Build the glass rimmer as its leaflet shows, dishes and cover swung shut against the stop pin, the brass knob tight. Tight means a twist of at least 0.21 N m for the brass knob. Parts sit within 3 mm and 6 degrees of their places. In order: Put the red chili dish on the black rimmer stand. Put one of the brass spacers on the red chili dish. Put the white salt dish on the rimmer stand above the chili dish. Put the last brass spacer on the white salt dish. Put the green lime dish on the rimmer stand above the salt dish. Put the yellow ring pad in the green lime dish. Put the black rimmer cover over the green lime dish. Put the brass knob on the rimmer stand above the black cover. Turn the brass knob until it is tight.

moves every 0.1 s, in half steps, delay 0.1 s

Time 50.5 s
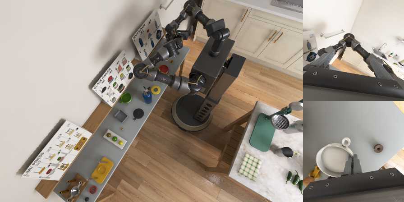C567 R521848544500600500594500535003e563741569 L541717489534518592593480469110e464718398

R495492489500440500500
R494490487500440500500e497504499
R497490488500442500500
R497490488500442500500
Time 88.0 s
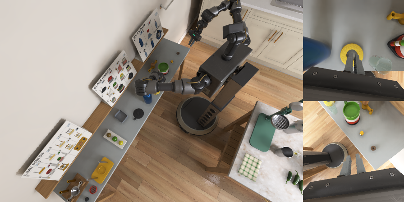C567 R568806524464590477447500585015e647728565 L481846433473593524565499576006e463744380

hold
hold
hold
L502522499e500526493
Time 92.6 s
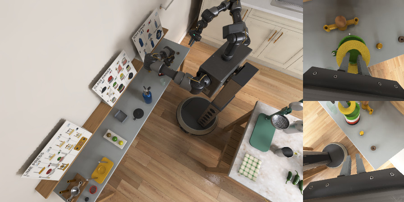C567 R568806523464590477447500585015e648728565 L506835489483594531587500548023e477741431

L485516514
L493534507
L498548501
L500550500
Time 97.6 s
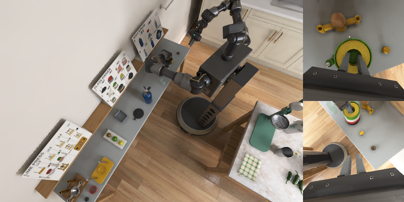C567 R568806523464590477447500585015e647728565 L503847492483594531588500548021e478751431

hold
L500486500
L499462498e497464499
L483438485500498500500
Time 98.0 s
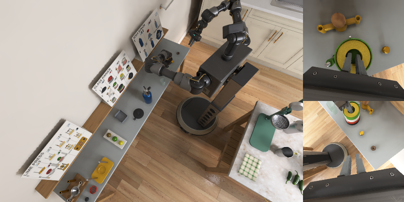C567 R568806523464590477447500585015e647728565 L502846492483594531588500548013e477751431

L457428458500494500503
L431428432500490500525
L413432415500486500500
L405438409500486500500
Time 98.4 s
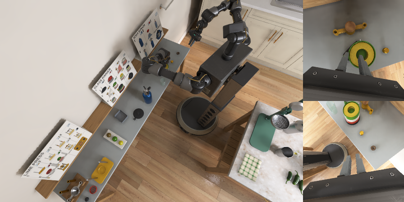C567 R568806524464590477447500585015e647728565 L494833483482594530586500551037e473741423

L404444407500484500500e466458375
L404446404498484501500e475462374
L408448402498482501500e483468371
L406448401500482500500e490474369
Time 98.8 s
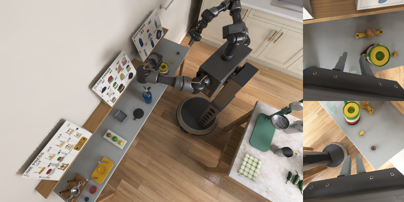C567 R568806523464590477447500585015e648729565 L475822465478593529580500560038e466733399

L404448397500480500500
L405450394500476500500
L410454391498474501500
L414460391498472501500
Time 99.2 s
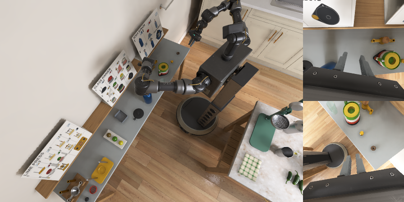C567 R568806523464590477447500585015e648728565 L457812445475593526570499571038e465729374

L416468385499472503500
L419480379501470502500e526514399
L423494374501470502500e530520401
L432512373500470500500
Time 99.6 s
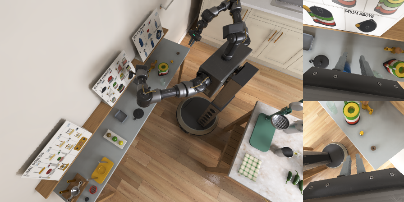C567 R568806523464590477447500585015e648728565 L441807423470593521556500583038e469731352

L441530369498468501500
L459552372498468501500
L480570378499468503500
L497588383499468503500
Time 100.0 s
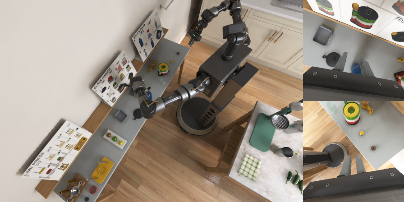C567 R568806523464590477447500585015e648728565 L431813399466593514538500593038e475738336

L512598395499466503500
L523602405500466500500
L530598417500468500500
L529584434501472502500
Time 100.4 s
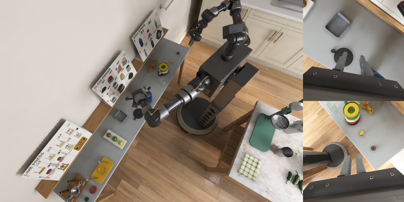C567 R568806523464590477447500585015e648728565 L433832379464593506516500599038e482747323

L527566452499478503500
L517542470501484502500
L509520487500492500500
hold
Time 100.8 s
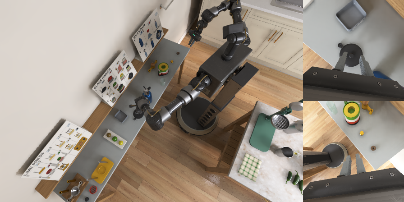C567 R568806523464590477447500585015e647728565 L438844370462593501503500600038e485750319

hold
hold
hold
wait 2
L502524499
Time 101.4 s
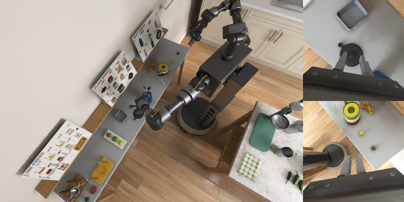C567 R568806523464590477447500585015e647728565 L438844370462593501502500600038e485750319

L503548498
L503562498
L503560498500502500500
L502552499e487512520
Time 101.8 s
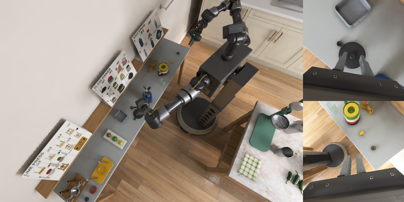C567 R568806523464590477447500585015e647728565 L438853370463593501502500600038e483750322

L503544498e492514514
L501530502e494514513
L502520499
L500510500
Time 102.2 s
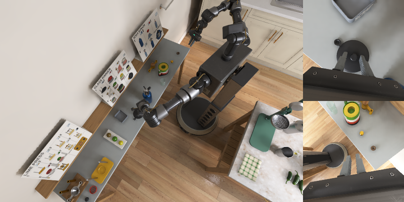C567 R568806523464590477447500585015e648728565 L439860370463593501503500600038e481753325

hold
hold
L501500502500500500462
hold
hold
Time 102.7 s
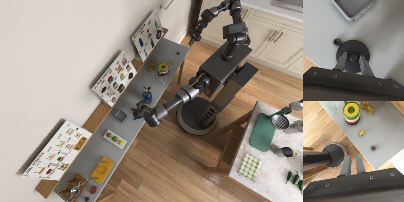C567 R568806523464590477447500585015e647728565 L439861370463593501503500600038e481753326

hold
hold
hold
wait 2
L500474500
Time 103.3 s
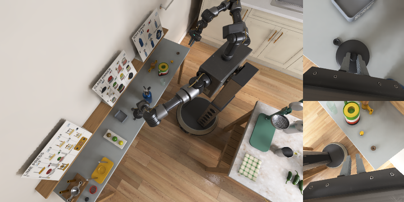C567 R568806523464590477447500585015e647728565 L439861370463593501503500600020e480753326

L497448502
L485416517500502500500
L472400534500504500500
L457388556500506500500
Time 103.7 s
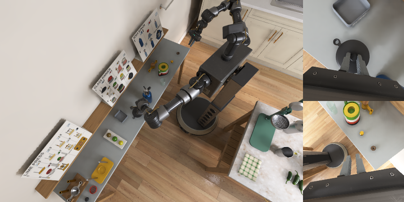C567 R568806523464590477447500585015e647728565 L437851372463593502504500600020e483751323

L453388568500506500500
L454390581500506500500
L460394589498506501500
L466400600498506501500e452462585
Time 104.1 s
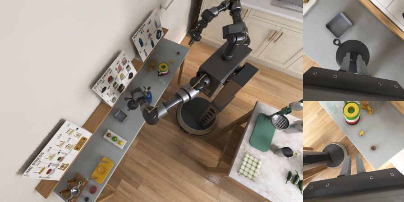C567 R568806523464591477447500585015e647728565 L429829385463593504508499600020e479748328

L477408609500506500500
L493422620500506500500e457446600
L512440627e462436612
L533458631498504501500e469430619
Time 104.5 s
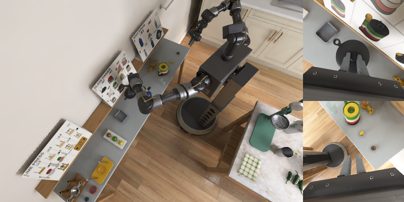C567 R568806523464591477447500585015e647728565 L425813406463593505512500599020e471740344

L552476628500504500500e479432617
L573498619500506500500e487448615
L587512611e491468612
L598524599e494486610
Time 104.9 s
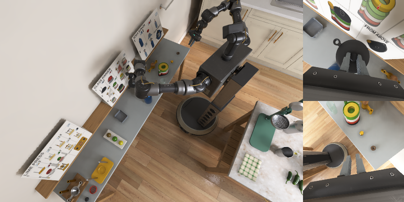C567 R568806523464590477447500585015e647728565 L436809430462592505515500599020e466728367

L604530593501502497500e502486619
L609534590501504497500e511484626
L611536586e517488629
L613536582500502500500
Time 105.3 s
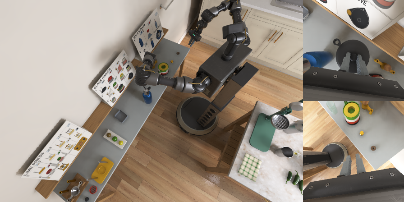C567 R568806523464591477447500585015e647728565 L456815448463593506516500599020e466724389

L614538579500502500500e532508633
L614538579e549500642
L614540579e561502641
L613538582500502500500
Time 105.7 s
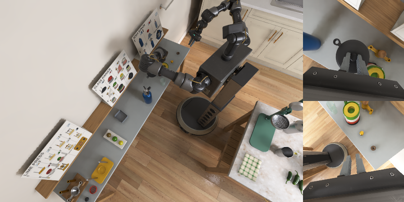C567 R568806523464591477447500585015e647728565 L477823463463593506517500598020e472725416

L609538583
L601536581
L586534573502502499500e573524593
L569528561e572504577
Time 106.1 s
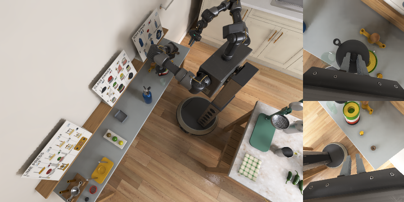C567 R568806524464590477447500585015e647728565 L498830479463593506518501598020e486729440

L549518547e555498553
L529508527500502500500e533498529
L511504510e512506511
Le500500500
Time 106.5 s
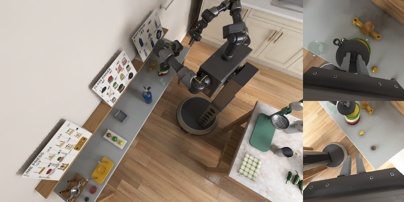C567 R568806524464590477447500585015e647728565 L506834487463593507519500598020e497730452

hold
hold
hold
hold
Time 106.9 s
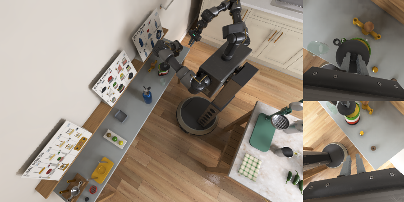C567 R568806523464590477447500585015e647728565 L506834487463593507520500598020e497731452

hold
hold
hold
hold
L492498510
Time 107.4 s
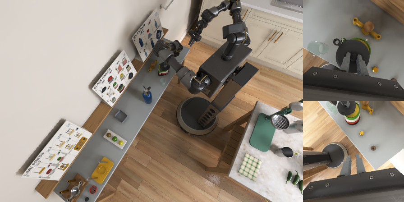C567 R568806523464590477447500585015e648728565 L506834487463593507520500598020e497731452

L484500520
L482502521
L486504516
L494508509
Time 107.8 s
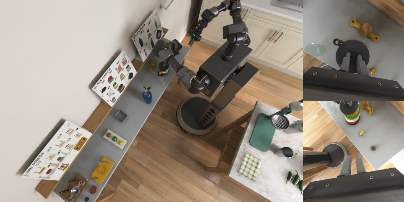C567 R568806523464590477447500585015e648728565 L504834490463593507520500598020e497731452

L499514503
L502520499
L500524500500498500500
L497524502500494500500
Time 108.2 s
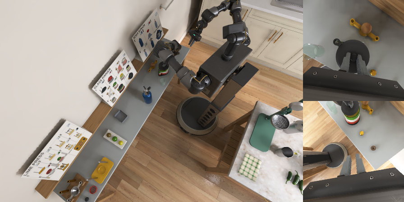C567 R568806523464590477447500585015e647728565 L503837491463593507519500598020e497733452

L495522503500490500500
L495516503500490500500
L497512502500492500500
L496508500
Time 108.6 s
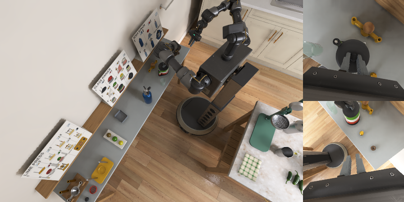C567 R568806523464590477447500585015e647728565 L502841492463593505514501599020e498737454

hold
L499502498
hold
hold
R517500523500508500500 L500502500500500500515
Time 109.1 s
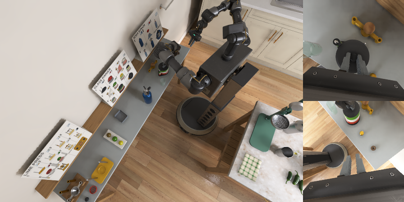C567 R568806523464590477447500585015e648728565 L502841492463593505513500599020e498738454

R535500544500516500500 L500498500500500500512
R551500562500524500500 L501480502
R556500566500524500500 L510458508
R548500557500522500500 L533454529498504497500
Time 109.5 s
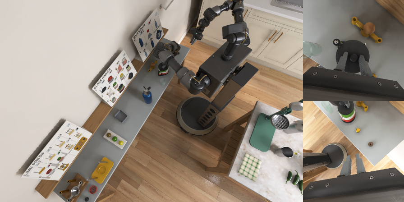C567 R573806530462590480454500589015e656730565 L502841492463593505513500599032e498737454

R534500542502516499500 L559468555498510489500e538478526
R518500524502510499500 L577498581494522475500e541502531
L579524592491532463500e539526532
L573544589489538460500
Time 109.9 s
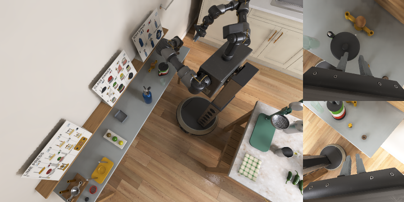C567 R581806539460591485465500594015e667731564 L512834501470595506519500598032e503733457

L562546579488536463514
L547540560491528470500
L536528541493520478500
L521516522497512488500
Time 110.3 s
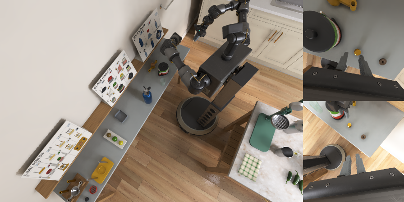C567 R581806539460591486465500594015e667731564 L524842516495600501541501591041e512743464

hold
hold
hold
hold
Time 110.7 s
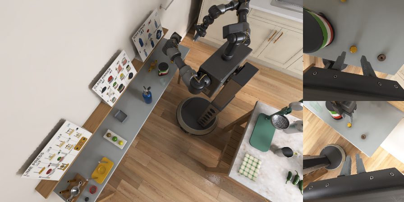C567 R581806539460591486465500594015e667731564 L526845519500600500546500589046e515745466

hold
hold
L500524500
L501546497e504548502
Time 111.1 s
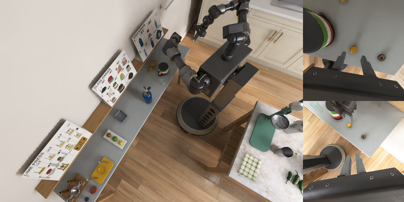C567 R581806539460591486465500594015e667731564 L526845519500600500546500589046e515745465

L502564496e507566500
L502560499e510558501
L502554499e513546501
L502542499e510538501
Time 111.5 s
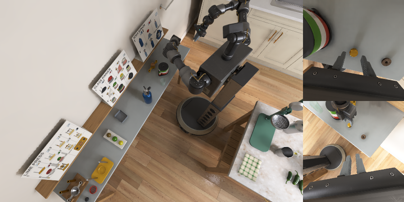C567 R581806539460591486465500594015e667731564 L527855519500600500546500589046e516755466

L500528500e507532500
L500520500e507526503
L500510500e502514499
hold
